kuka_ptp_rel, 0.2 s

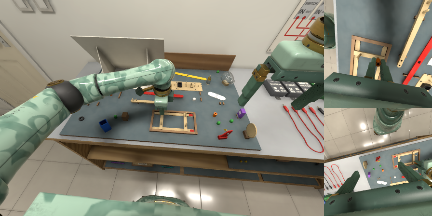R joints 116 55 -80 127 -112 130 -151, 348 -220 302, 0 0 -100, 0 100 0, 110. L joints 77 15 -79 87 108 -115 18, 485 37 60, 0 0 -100, 100 1 0, 14. Torso joints 332. Base. Camera 144 7 511, 62 6 -78, 9 -100 0

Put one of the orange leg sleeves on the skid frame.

L: PTP_REL {A1 -0.59, A2 -0.02, A3 -0.11, A4 -0.07, A5 -0.82, A6 0.49, A7 -0.30}
L: GRIP(0.0)
